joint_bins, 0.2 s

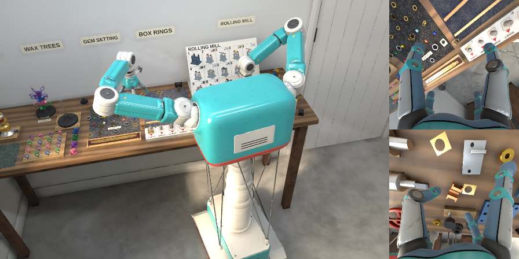R joints 111 56 -108 133 -83 58 49, 317 -166 70, -1 1 -100, -73 -69 0, 66, tips 0 -40 123, 93 0 111, 0 39 123, -94 0 111. L joints 124 104 -109 117 -68 92 -57, 349 431 227, 1 0 -100, 0 -100 0, 126, tips 0 73 123, 73 0 123, 0 -73 123, -73 0 123. Torso joints 416. Base. Camera -1090 551 1252, 71 -21 -67, -32 -94 -5

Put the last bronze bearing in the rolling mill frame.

125 125 126 128 123 127 130 135 128 128 128 128 128 128 128 128 128 128 128 127 128 128 128 128 128 128 128 255 128 128 128 128 128 128 128 128 128 128 128 128 128 128 128 128
